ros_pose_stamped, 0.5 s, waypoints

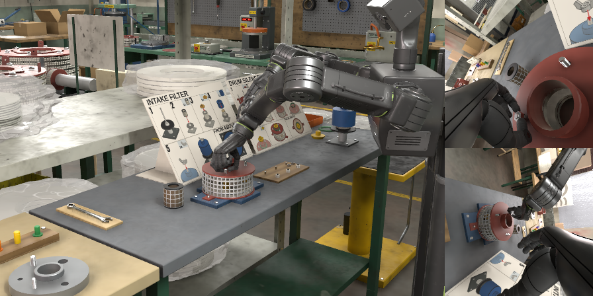R 491 -126 232, 53 -8 -84, 16 99 0, 72, tips 13 -3 104, 18 82 105, 4 81 105, -11 82 102, -23 82 89. L 555 141 85, -8 16 -98, -91 -41 1, 4, tips 15 -27 90, 15 -51 90, 5 -36 62, -8 -34 55, -18 -32 50. Base. Camera 388 1690 614, 11 -95 -28, -99 -12 1
right_pose: {position: {x: 0.4914, y: -0.1265, z: 0.2315}, orientation: {x: 0.075, y: 0.957, z: -0.022, w: 0.281}}
right_gripper: {position: 0.0725}
right_thumb: {thumb_x: 0.0128, thumb_y: -0.0034, thumb_z: 0.1043}
right_index: {index_x: 0.0176, index_y: 0.0821, index_z: 0.1049}
right_middle: {middle_x: 0.0038, middle_y: 0.0812, middle_z: 0.1054}
right_ring: {ring_x: -0.0105, ring_y: 0.0818, ring_z: 0.1021}
right_little: {little_x: -0.0234, little_y: 0.0822, little_z: 0.0888}
left_pose: {position: {x: 0.5545, y: 0.1413, z: 0.0853}, orientation: {x: -0.836, y: 0.542, z: 0.078, w: 0.043}}
left_gripper: {position: 0.0039}
left_thumb: {thumb_x: 0.0149, thumb_y: -0.0273, thumb_z: 0.0896}
left_index: {index_x: 0.0151, index_y: -0.0513, index_z: 0.0904}
left_middle: {middle_x: 0.0054, middle_y: -0.0364, middle_z: 0.0620}
left_ring: {ring_x: -0.0080, ring_y: -0.0335, ring_z: 0.0550}
left_little: {little_x: -0.0176, little_y: -0.0325, little_z: 0.0497}
base: {forward: 0.0000, left: 0.0000, turn_left: 0.000}

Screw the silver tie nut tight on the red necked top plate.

right_pose: {position: {x: 0.4908, y: -0.1251, z: 0.2318}, orientation: {x: 0.075, y: 0.957, z: -0.022, w: 0.281}}
right_gripper: {position: 0.0722}
right_thumb: {thumb_x: 0.0126, thumb_y: -0.0039, thumb_z: 0.1042}
right_index: {index_x: 0.0176, index_y: 0.0822, index_z: 0.1043}
right_middle: {middle_x: 0.0037, middle_y: 0.0818, middle_z: 0.1051}
right_ring: {ring_x: -0.0104, ring_y: 0.0813, ring_z: 0.1020}
right_little: {little_x: -0.0234, little_y: 0.0824, little_z: 0.0890}
left_pose: {position: {x: 0.5577, y: 0.1434, z: 0.0873}, orientation: {x: -0.523, y: 0.847, z: 0.051, w: 0.079}}
left_gripper: {position: 0.0000}
left_thumb: {thumb_x: 0.0169, thumb_y: -0.0464, thumb_z: 0.0784}
left_index: {index_x: 0.0190, index_y: -0.0337, index_z: 0.0796}
left_middle: {middle_x: 0.0054, middle_y: -0.0364, middle_z: 0.0582}
left_ring: {ring_x: -0.0080, ring_y: -0.0336, ring_z: 0.0516}
left_little: {little_x: -0.0172, little_y: -0.0327, little_z: 0.0472}
base: {forward: -0.0001, left: -0.0001, turn_left: 0.000}
